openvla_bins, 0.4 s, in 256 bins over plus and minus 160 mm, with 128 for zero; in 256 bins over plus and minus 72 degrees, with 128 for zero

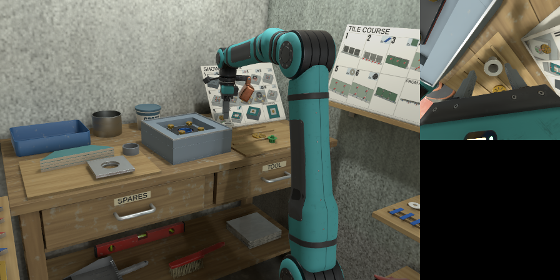R 64 -111 1524, -4 94 33, -2 -33 94, 64. Camera 517, 3 -94 -34

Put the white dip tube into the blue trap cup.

130 131 130 128 128 128 148
